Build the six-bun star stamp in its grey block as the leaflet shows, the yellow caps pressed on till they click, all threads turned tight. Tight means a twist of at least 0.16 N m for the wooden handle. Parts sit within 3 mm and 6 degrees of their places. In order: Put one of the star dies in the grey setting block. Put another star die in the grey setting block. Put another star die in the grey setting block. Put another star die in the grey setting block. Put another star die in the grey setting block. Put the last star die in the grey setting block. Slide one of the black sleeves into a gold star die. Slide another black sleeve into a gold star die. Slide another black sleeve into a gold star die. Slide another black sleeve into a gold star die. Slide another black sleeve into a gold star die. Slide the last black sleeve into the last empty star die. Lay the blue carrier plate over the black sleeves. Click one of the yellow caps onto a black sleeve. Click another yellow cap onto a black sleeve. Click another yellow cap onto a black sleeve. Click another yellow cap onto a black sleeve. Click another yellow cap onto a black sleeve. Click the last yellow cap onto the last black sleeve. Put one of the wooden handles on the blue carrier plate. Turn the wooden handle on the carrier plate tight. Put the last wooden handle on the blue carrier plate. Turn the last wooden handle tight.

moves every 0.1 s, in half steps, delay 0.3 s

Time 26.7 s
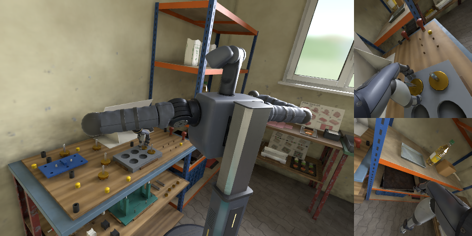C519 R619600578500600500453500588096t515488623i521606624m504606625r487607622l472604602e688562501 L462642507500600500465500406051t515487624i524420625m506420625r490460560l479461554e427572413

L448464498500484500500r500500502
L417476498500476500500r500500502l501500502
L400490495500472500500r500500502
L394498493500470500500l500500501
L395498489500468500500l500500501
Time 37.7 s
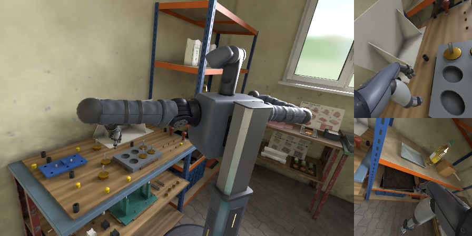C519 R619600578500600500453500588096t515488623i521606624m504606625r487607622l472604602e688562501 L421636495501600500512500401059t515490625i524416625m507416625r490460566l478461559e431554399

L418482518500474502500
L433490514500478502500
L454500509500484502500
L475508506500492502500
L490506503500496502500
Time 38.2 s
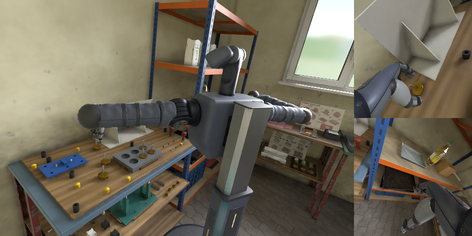C519 R619600578500600500453500588096t515488623i521606624m504606625r487607622l472604602e688562501 L395632500501600500538500408059t515490625i524416625m507416625r490460566l478461559e429561404

hold
hold
hold
hold
L500518500
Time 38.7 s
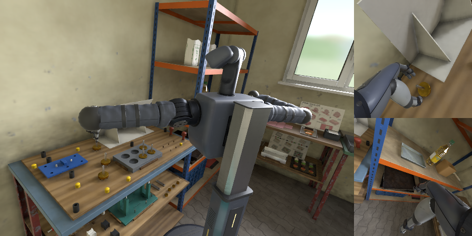C519 R619600578500600500453500588096t515488623i521606624m504606625r487607622l472604602e688562501 L390633501500600500544500410059t515490625i524416625m507416625r490460566l478461559e428564407

L500538500
L500550502
L500552502
L500544500
L500534498t500499500
L500522500t500495500i500503500m500503500r500500499
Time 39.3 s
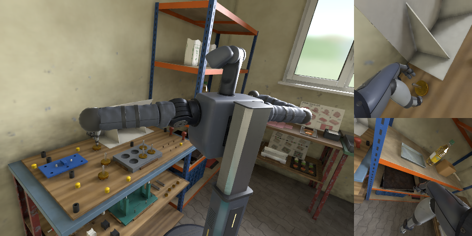C519 R619600578500600500453500588096t515488623i521606624m504606625r487607622l472604602e688562501 L390640501500600500544500410059t515490625i524416625m507416625r490460566l478461559e428566409

L502514500t500497500r500499500
L500506500t500496500i500505500m500505500r500499500
Lt500496500i500505500m500505500r500500501
Li500505500m500505500
Lt500496500i500505500m500505500
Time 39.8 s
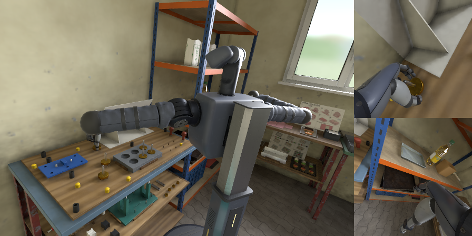C519 R619600578500600500453500588096t515488623i521606624m504606625r487607622l472604602e688562501 L390648501500600500544500410054t515487625i524418625m507418625r490460566l478461559e427570411

Lt500499500i500501500m500501500
Lt500492499i499503500m500503499r500500498
Lt501485497i499506499m500506498r500500497l501500497
Lt501481496i499509498m499509497
Lr500500497
Lt501481496i499511498m500510497r500500497l501499498
Lm500510498r500500497l501499498
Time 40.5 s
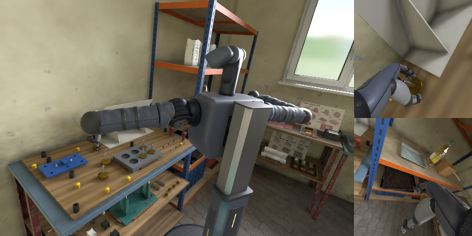C519 R619600578500600500453500588096t515488623i521606624m504606625r487607622l472604602e688562501 L390648501500600500544500410045t515483624i524423626m507423625r490460565l478461558e427570411

Lr500500497l500500498
Li499510499r500500497l500500498
L500496500
Lr500499497l500499498
hold
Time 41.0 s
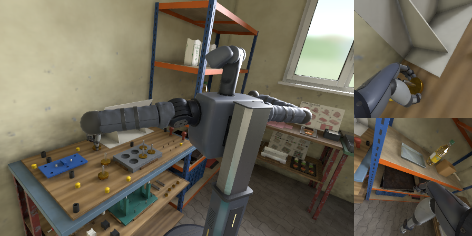C519 R619600578500600500453500588096t515488623i521606624m504606625r487607622l472604602e688562501 L390648501500600500544500410043t515482624i524424625m506424625r490460561l479460554e427570411

hold
L502478498r499499499l500499499
L505456497
L520440491502506500500
L543434482500516500500r500498499
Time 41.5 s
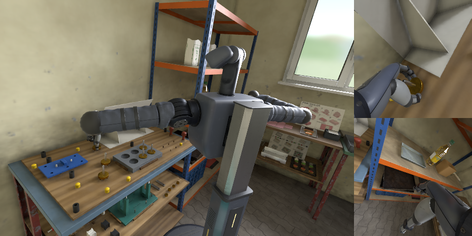C519 R619600578500600500453500588096t515488623i521606624m504606625r487607622l472604602e688562501 L390648501500600500544500410043t515482624i524424625m506424625r490459557l479459552e427570411

L567444471500526500500
L584460464500534500500
L595476457500538500500
L597484456500538498500e525450455
L598492452500538498500
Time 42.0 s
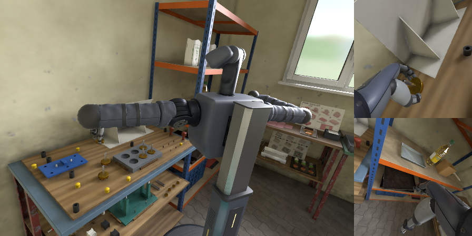C519 R619600578500600500453500588096t515488623i521606624m504606625r487607622l472604602e688562501 L399634498500600500534501406043t515482624i524424625m506424625r490457556l478458551e429559403

L598496452500536498500
L597504447498536498500
L595510447498538498500
L592514449500538498500
L588518452500536498500
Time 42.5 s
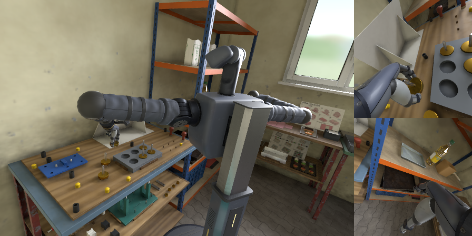C519 R619600578500600500453500588096t515488623i521606624m504606625r487607622l472604602e688562501 L425630486499600501500501400043t515482624i524424625m506424625r490457556l478458551e436546392

L575520456500532500500
L562520465500526500500
L542520476500518498500
L524520485498512498500
L511512494
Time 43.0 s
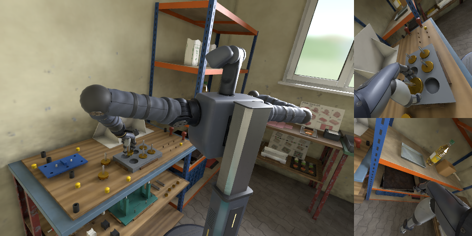C519 R619600578500600500453500588096t515488623i521606624m504606625r487607622l472604602e688562501 L448635472499600501467500406043t515482624i524424625m506424625r490457556l478458551e441540386

hold
hold
hold
hold
hold
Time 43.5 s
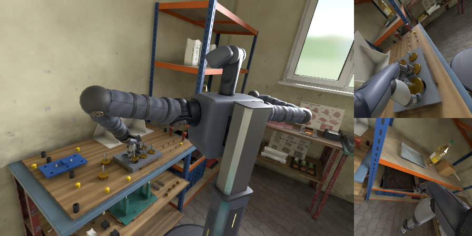C519 R619600578500600500453500588096t515488623i521606624m504606625r487607622l472604602e688562501 L455639469500600500458500409043t515482624i524424625m506424625r490457556l478458551e441541386

hold
hold
L500500500
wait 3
L502500500t500481496
L504502501
L504506501
L502508500
L500508500
L500510498
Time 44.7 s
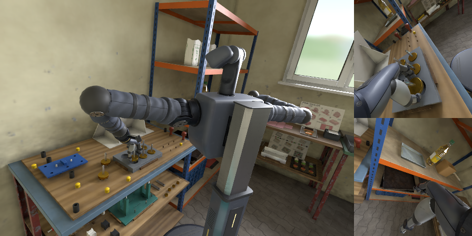C519 R619600578500600500453500588096t515488623i521606624m504606625r487607622l472604602e688562501 L455639469500600500458500409043t515482624i524424625m506424625r490457556l478458551e441541387

L500510498
L500510500
L502508500t501491499i499505499m500505499
Lt501500500i500499500m500501500
Lt500501500i500498500m500498500
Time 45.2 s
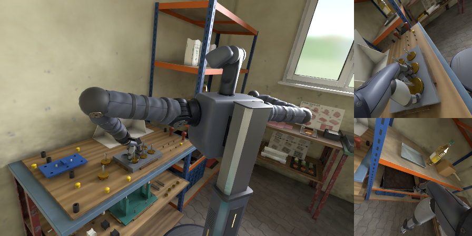C519 R619600578500600500453500588096t515488623i521606624m504606625r487607622l472604602e688562501 L455642469500600500458500409043t514482624i524424625m506424625r490457556l478458551e439542388

L500496500t500502500i500497500m500497500
Lt500502500i500496500m500496500
L500496500i500497500
Lr500502503l501502502
Ll501503503
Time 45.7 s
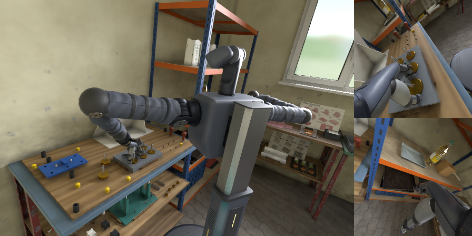C519 R619600578500600500453500588096t515488623i521606624m504606625r487607622l472604602e688562501 L455643469500600500458500409047t514485624i524422625m506422625r490457556l478458551e439543388

Lr500502507l500502505
L500492500r500500504
L498478500t501500500r500500503l500500502
L484470498500494500500t501504500i500497500m500497500r500500502l501500502
L459470492500484500500r500500502
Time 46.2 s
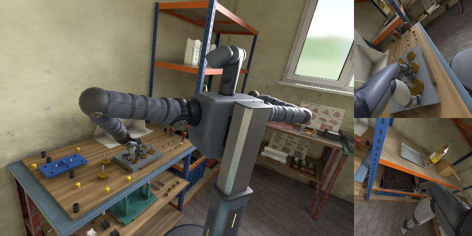C519 R619600578500600500453500588096t515488623i521606624m504606625r487607622l472604602e688562501 L455642469500600500458500409052t514486624i524419625m506420625r490459559l479461553e439542388

L437476487500478500500r500500502
L428484483500476500500r500500502l500500502
L434490478500476500500
L455496473500482500500r500501501
L474496458500486502500
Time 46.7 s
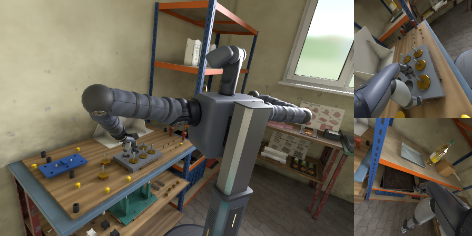C519 R619600578500600500453500588096t515488623i521606624m504606625r487607622l472604602e688562501 L447636467500600500467500405058t515490624i524417625m506417625r490459564l479461558e444539383

L485492437500486502500
L481486424500484500500
L465482422500478500500
L454486429500476500500
L454494441500480500500
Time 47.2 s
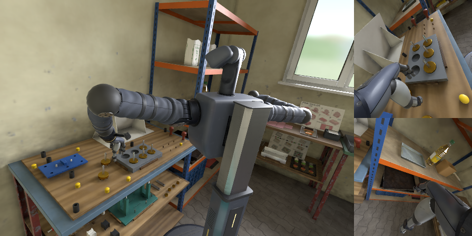C519 R619600578500600500453500588096t515488623i521606624m504606625r487607622l472604602e688562501 L436634459500600500483500402058t515490624i524417625m506417625r490460566l479461559e452536376

L464502458498484500500
L477512474498490500500
L490514488
L497508495500498500500
hold
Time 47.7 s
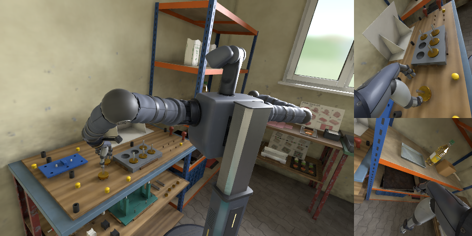C519 R619600577500600500453500588096t515488623i521606624m504606625r487607622l472604602e688562501 L426631439500600500503500400058t515490624i524417625m506417625r490460566l479461559e465537366

hold
hold
hold
L500518502
L500538502
L500550502
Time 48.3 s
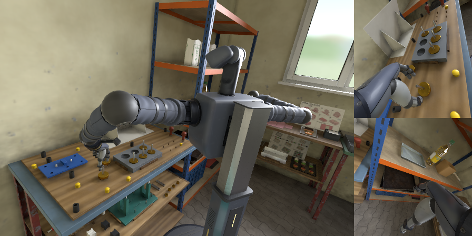C519 R619600578500600500453500588096t515488623i521606624m504606625r487607622l472604602e688562501 L425633438500600500505500400058t515490624i524417625m506417625r490460566l479461559e465538366

L500552500
L500544500
L500532500t500499500
L500520500t500494500i500502500m500503500
L500514500t500496500i500503500
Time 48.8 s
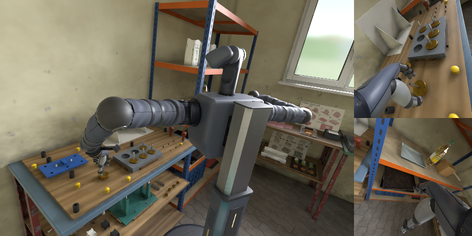C519 R619600578500600500453500588096t515488623i521606624m504606625r487607622l472604602e688562501 L425643438500600500505500400058t515490624i524417625m506417625r490460566l479461559e461543367

Lt500495500i500505500m500505500
Lt500496500i500505500m500505500
Lt500496500i500505500m500505500
Lt500496500i500505500m500505500
Lt500501500i500505500m501500500
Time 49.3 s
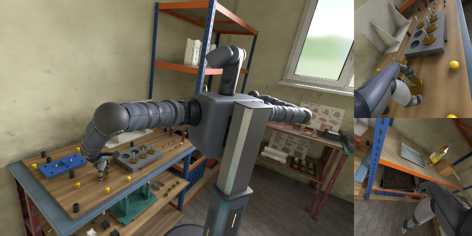C519 R619600578500600500453500588096t515488623i521606624m504606625r487607622l472604602e688562501 L425648438500600500505500400051t515486624i524420625m506420625r490460566l479461559e458547368

Lt500494499i500503499m500503499
Lt501486498i499505499m500506498r500500497l500500498
Lt501480496i499508498m500509497l501500497
Li499508499r500500497
Lt501481497i499510499m500510498r500500497l501499497
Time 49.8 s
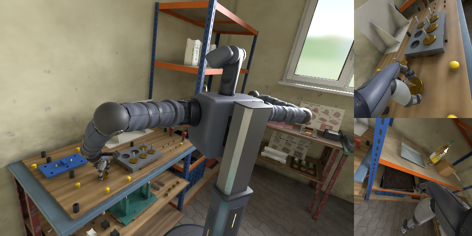C519 R619600578500600500453500588096t515488623i521606624m504606625r487607622l472604602e688562501 L425648438500600500505500400045t515484624i524424625m506424625r490460566l479461559e459547368

Lr500500497
L502496500r500500497l500500498
L502480500t501481496r500500497l500500498
L502458502
L508440515500506500500t502481496r500499498l500499498e507458505
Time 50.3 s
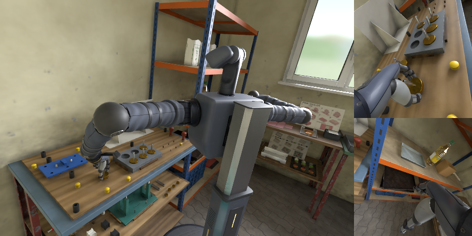C519 R619600578500600500453500588096t515488623i521606624m504606625r487607622l472604602e688562501 L425648438500600500505500400043t515483624i524425626m506425625r490460561l479460555e459547368

L515434535500514500500e498456512
L525454566500524500500e474476525
L531480591500532500500r499499499l500499499e448498541
L533496604500534500500e431512557
L535502604500532500500e430522561
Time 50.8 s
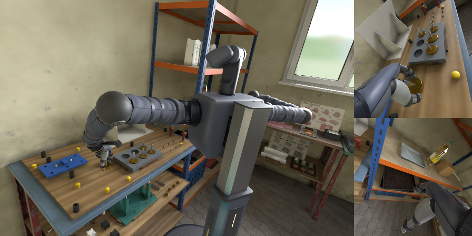C519 R619600578500600500453500588096t515488623i521606624m504606625r487607622l472604602e688562501 L427635443500600500498500400043t516483624i524425626m506425625r490459558l479460552e460539368

L542500603500530500500r500499499l500499499
L546498600500528500500
L551496594500530500500
L554498589502530500500
L550502576502526500500
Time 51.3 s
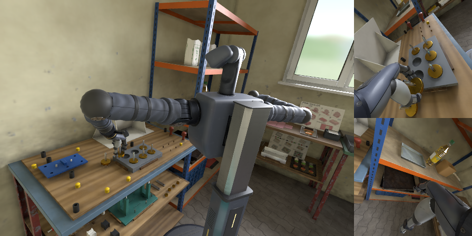C519 R619600578500600500453500588096t515488623i521606624m504606625r487607622l472604602e688562500 L437635471500600500468499405043t516482624i524425626m506425625r490458556l478458551e443543383

L544508561500520500500
L531514539500514500500
L517518521502508500500
L507512507
hold
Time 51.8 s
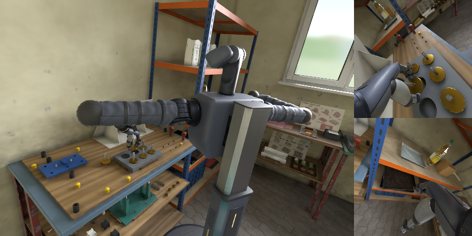C519 R619600578500600500453500588096t515488623i521606624m504606625r487607622l472604602e688562500 L449636492500600500447499415043t516482624i524424626m506425625r490458556l478458551e431556399

L500498500500500500500
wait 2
L500500498
L502502498
L502506498
L502508500
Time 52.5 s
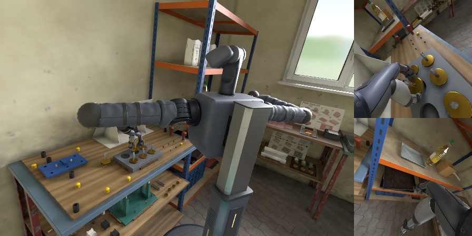C519 R619600578500600500453500588096t515488623i521606624m504606625r487607622l472604602e688562500 L451639494500600500445500417043t516482624i524425626m506425625r490458556l478458551e430560402

L500510500
L500510500
L500510500
L500510500
L502510498t501490499i499505499m500505499
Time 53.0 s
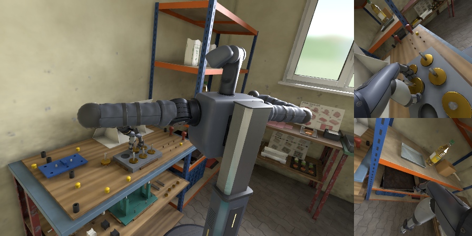C519 R619600578500600500453500588096t515488623i521606624m504606625r487607622l472604602e688562500 L451640493500600500445500416043t516482624i524425626m506425625r490458556l478458551e429560403

Lt501500500i500500501m500501500
L500500498t500501500i500498500m500498500
L500496498t500502500i500497500m500497500
Lt500503500i500495500m500496500
Li500496500m500496500
